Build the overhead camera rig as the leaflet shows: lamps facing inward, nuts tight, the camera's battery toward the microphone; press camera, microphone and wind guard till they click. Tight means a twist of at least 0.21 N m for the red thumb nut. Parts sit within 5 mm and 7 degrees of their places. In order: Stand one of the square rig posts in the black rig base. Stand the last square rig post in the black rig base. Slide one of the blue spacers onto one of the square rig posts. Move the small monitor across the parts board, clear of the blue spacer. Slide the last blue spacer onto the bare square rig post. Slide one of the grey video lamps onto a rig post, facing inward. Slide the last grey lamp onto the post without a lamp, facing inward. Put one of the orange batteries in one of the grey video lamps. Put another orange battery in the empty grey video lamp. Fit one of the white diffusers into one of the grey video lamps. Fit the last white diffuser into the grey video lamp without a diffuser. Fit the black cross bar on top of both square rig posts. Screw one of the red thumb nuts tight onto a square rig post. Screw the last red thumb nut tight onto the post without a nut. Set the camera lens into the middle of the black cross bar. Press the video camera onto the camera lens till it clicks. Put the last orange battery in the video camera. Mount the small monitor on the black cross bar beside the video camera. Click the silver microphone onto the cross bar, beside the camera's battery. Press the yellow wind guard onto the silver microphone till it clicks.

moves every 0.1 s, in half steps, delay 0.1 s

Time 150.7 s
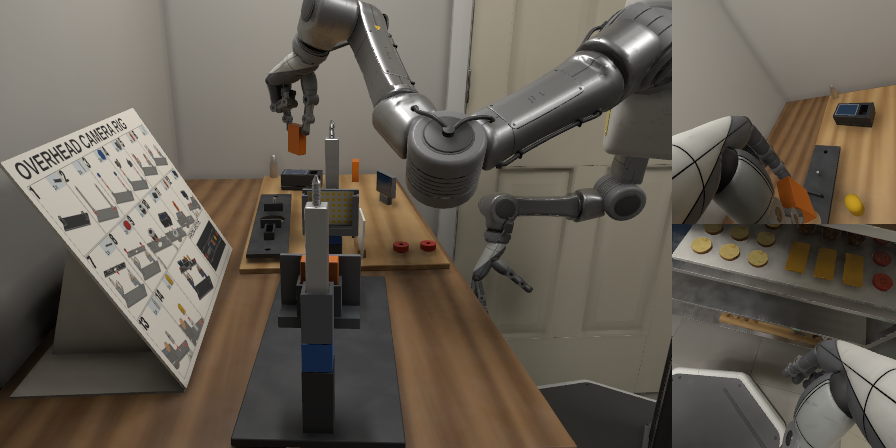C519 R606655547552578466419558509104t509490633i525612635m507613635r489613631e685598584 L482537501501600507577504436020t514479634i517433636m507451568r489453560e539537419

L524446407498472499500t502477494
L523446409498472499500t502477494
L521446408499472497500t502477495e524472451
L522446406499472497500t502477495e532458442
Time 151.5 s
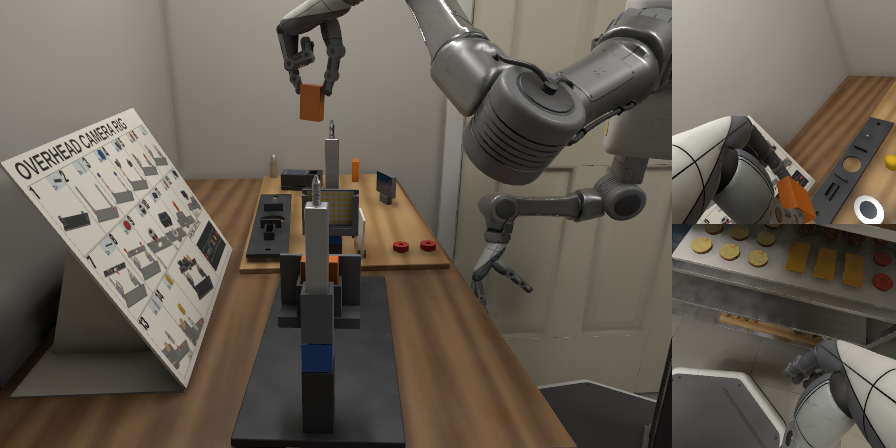C519 R606655547552578466419558509104t509490633i525612635m507613635r489613631e685598584 L491515461499600508597503474020t514479634i517433636m507451568r489453560e555520393

L523448405498472499500t502476495e556446445
L522454406498472499500t502476495e553454452
L523482409498472499500t502477494e554484460
L522520415498474499500t502477494e559510463
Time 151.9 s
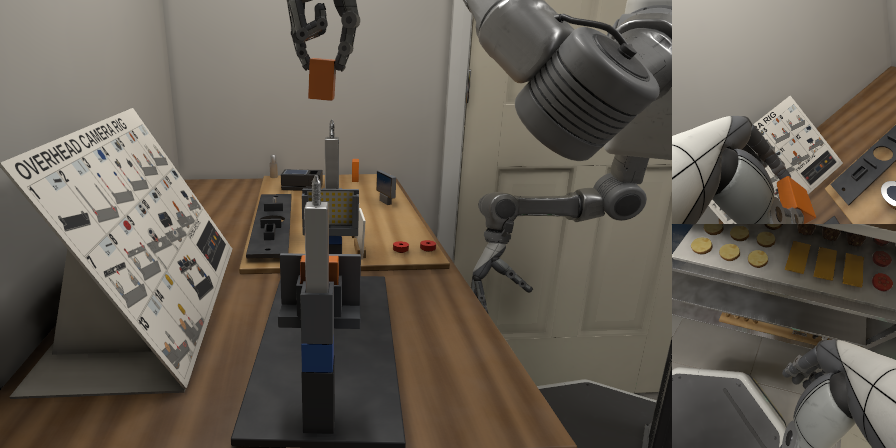C519 R606655547552578466419558509104t509490633i525612635m507613635r489613631e685598584 L496507441498600508600503495020t514479634i517433636m507451568r489453560e567513382

L515560444498482499500t502477494e559530467
L507588472498490499500t502477495e546546481
L503590490t502477495e537552489
L504578498t502477495
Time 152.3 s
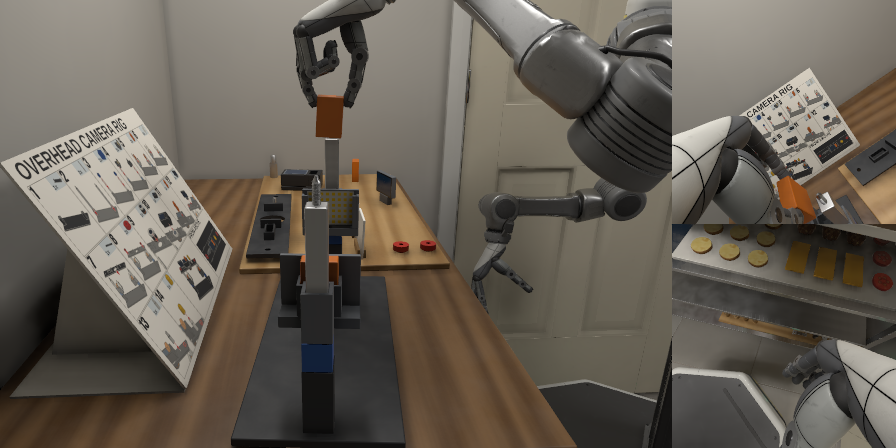C519 R606655548552578466419558509104t509490633i525612635m507613635r489613631e685598584 L497526432498600507600502504020t514479634i517433636m507451568r489453560e577523378

L504560500t502477495
L504542500t502476495
L503522499t502476495
L503506499t502476495
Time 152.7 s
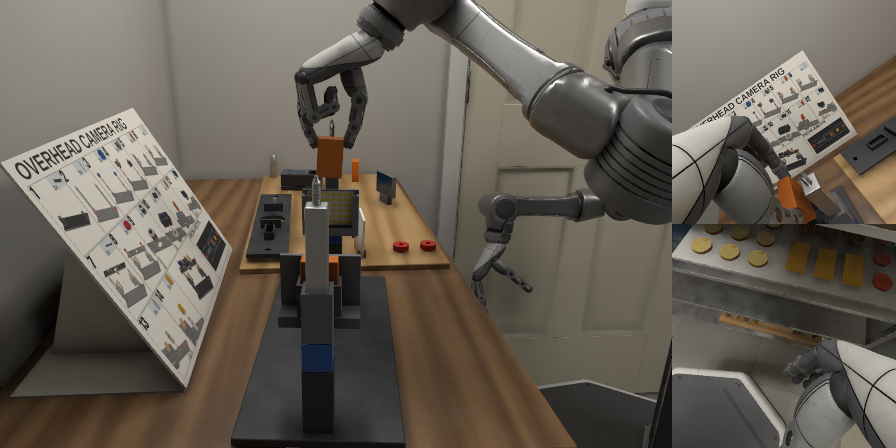C519 R606655547552578466419558509104t509490633i525612635m507613635r489613631e685598584 L497534432498600507600502504020t514479634i517433636m507451568r489453560e581529377

Lt502477494
Lt502477494
L502500501t502477494
L502514501500498496500t502477495
L502526501499496490500t502477495
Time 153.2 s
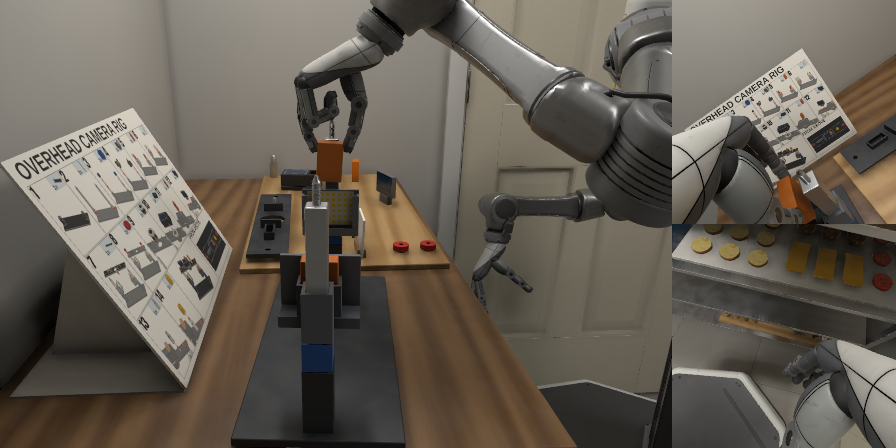C519 R606655547552578466419558509104t509490633i525612635m507613635r489613631e685598584 L497536432499600507600501504020t514479634i517433636m507451568r489453560e581529378

L502526501498498492500t502477495
L502518501499498495500t502477495
L503508499t502476495
L503500499t503476495
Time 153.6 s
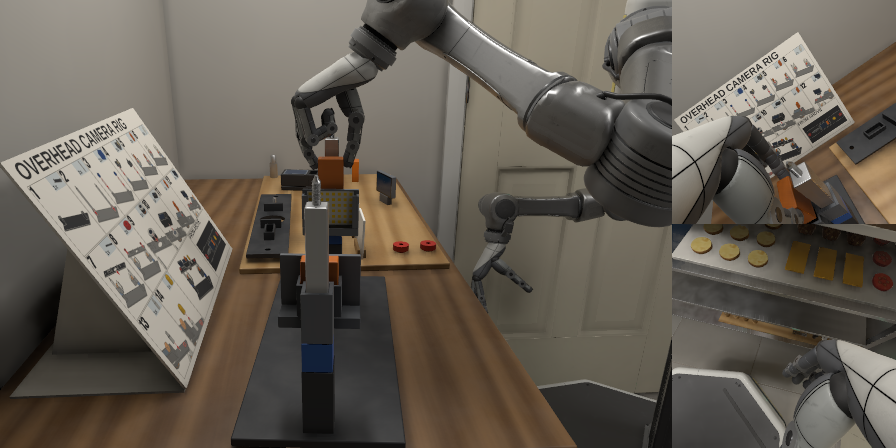C519 R606655547552578466419558509104t509490633i525612635m507613635r489613631e685598584 L497541432504600506600496506020t514479634i517433636m507451568r489453560e581529378

Lt503476495
Lt502477495
Lt502477494
L502498501500502500500t503477494
L502502501501502498500t503477495
L504506500t502477495
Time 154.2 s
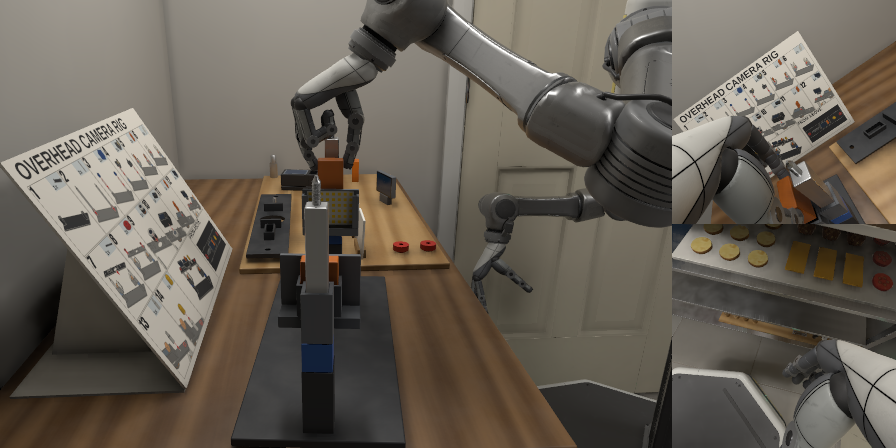C519 R606655547552578466419558509104t509490633i525612635m507613635r489613631e685598584 L497541432504600506600496505020t514479634i517432636m507451568r489453560e581529378

L504506500t502477495
L503508502t503477495
L502508501t503477495
Lt503477495
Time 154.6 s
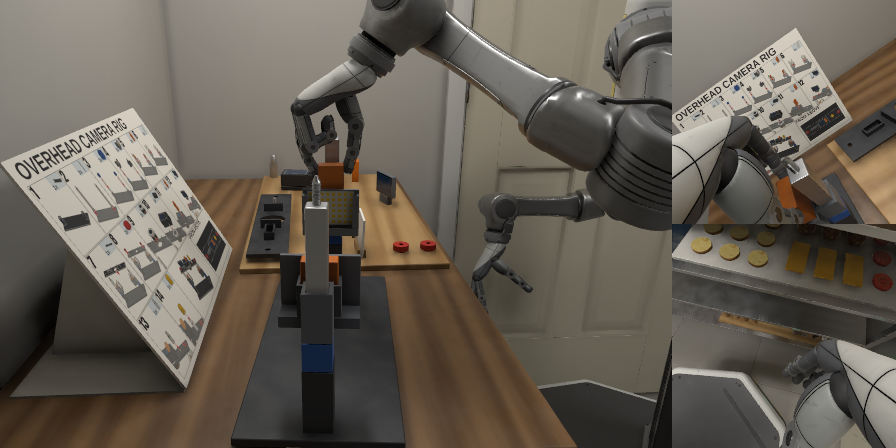C519 R606655547552578466419558509104t509490633i525612635m507613635r489613631e685598584 L497543432505600506600495505020t514479634i517433636m507451568r489453560e581530378

Lt503477495
Lt503477495
Lt503477495
L503500502t502477495i504524491
L503510502499500502500t502477495
L504520500t502477495
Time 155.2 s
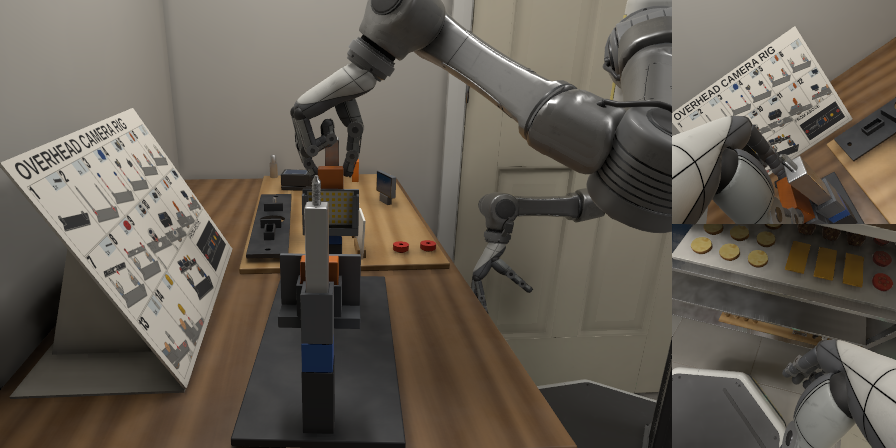C519 R606655547552578466419558509104t509490633i525612635m507613635r489613631e685598584 L497544432504600506600495505020t514479634i517433636m507451568r489453560e582531378

L504522500497500501500t502477495
L503520502t502477495
L503510502t502477495
Lt502477495
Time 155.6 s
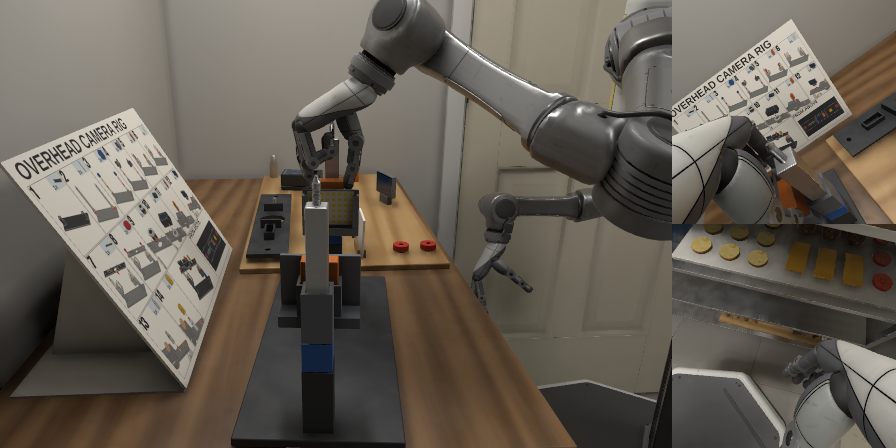C519 R606655547552578466419558509104t509490633i525612635m507613635r489613631e685598584 L497549432504600505600496505020t514479634i517433636m507451568r489453560e583533378

Lt502477495
Lt502477495
L502498501t502477495
L502502501t502477495
L503506499t502477495
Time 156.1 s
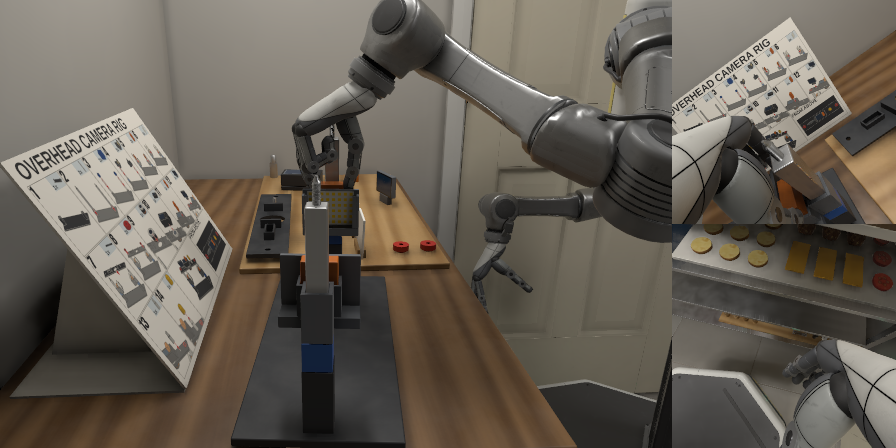C519 R606655547552578466419558509104t509490633i525612635m507613635r489613631e685598584 L497550432504600505600496505020t514479634i517433636m507451568r489453560e583533378

L503508499t502477495
L504510500t502477495
L502498501t502477495
Lt502477495
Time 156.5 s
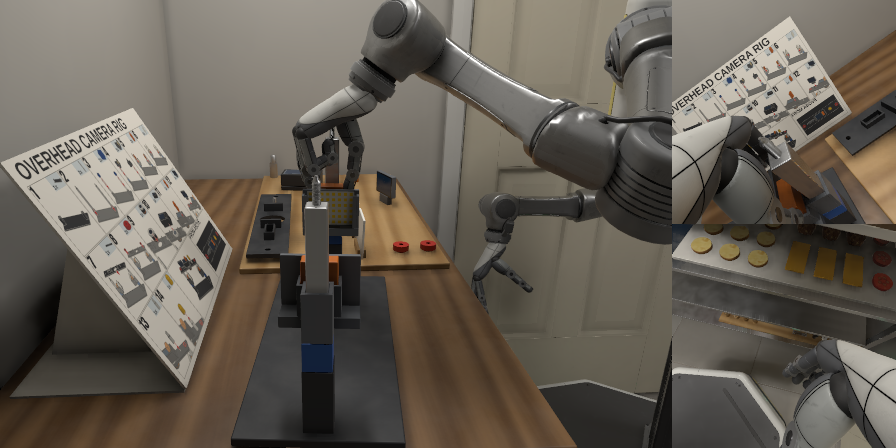C519 R606655548552578466419558509104t509490633i525612635m507613635r489613631e685598584 L497550432504600505600496505020t514479634i518433636m507451568r489453560e583533378

Lt502477495
L504498500t502476495i503523491
Lt502476495
Lt502476495
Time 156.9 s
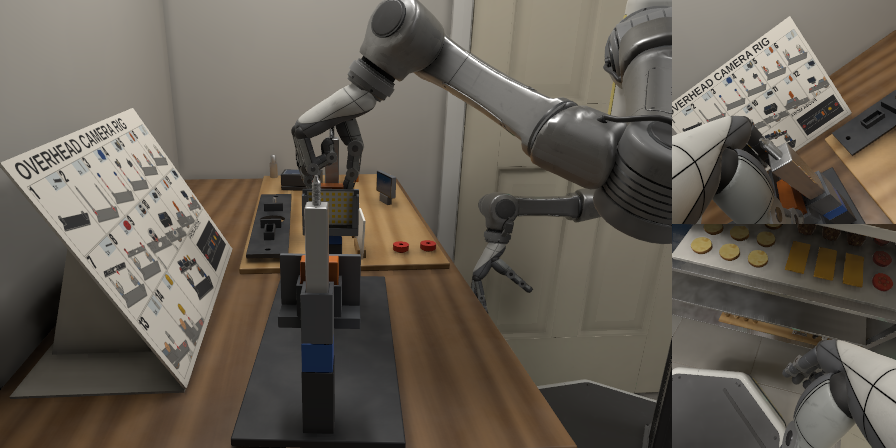C519 R606655547552578466419558509104t509490633i525612635m507613635r489613631e685598584 L497550432504600505600496505021t514479634i517433636m507451568r489453560e583533378

Lt502479495i503521492
Lt501490498i502510497
L504496500t500499500i501500500
Lt500501500i500499500
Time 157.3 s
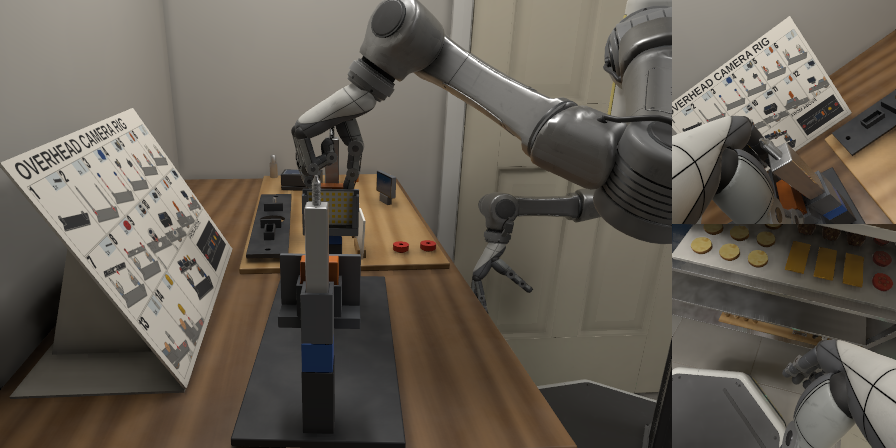C519 R606655547552578466419558509104t509490633i525612635m507613635r489613631e685598584 L497550432504600505600496505022t514480634i517432636m507451568r489453560e583533378

hold
L502490501t500501500i499500500
L502480501t500501500i500499500
L502468501t499505500i500494500m500500502r500501502
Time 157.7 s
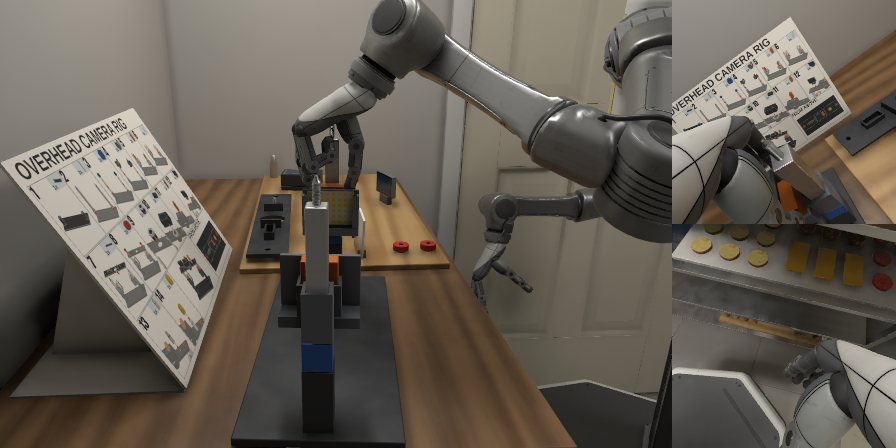C519 R606655547552578466419558509104t509490633i525612635m507613635r489613631e685598584 L497548432504600505600496505025t513482634i516430636m507451568r489453560e583532378

L503456499t499507500i500488499r500502505
L503456499t499508500i500485499m499501507r500503507
L503464499t499508500i500486500m499500506r500502507
L502476501t499508500i500489500m500500507r500501505
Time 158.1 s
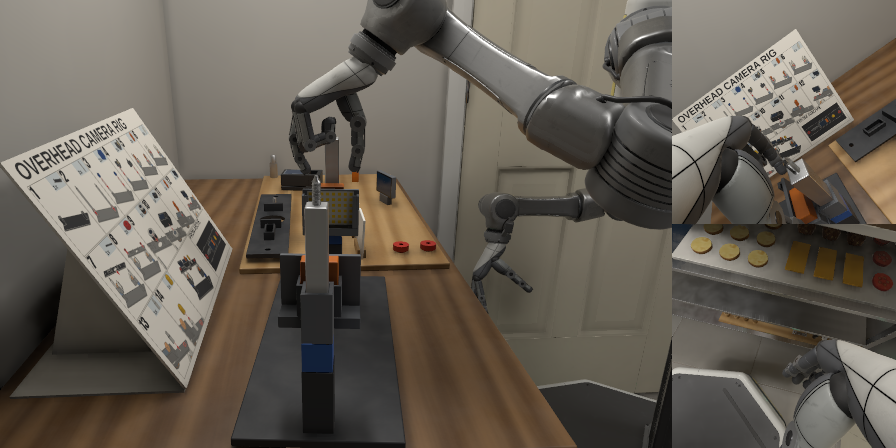C519 R606655547552578466419558509104t509490633i525612635m507613635r489613631e685598584 L497540432504600505600496505041t512490634i516414635m507452574r489456568e580528378

Lt499505500m500501506r500500503
Lt500501500r500500502
Lt500498500
L503496499t501497500
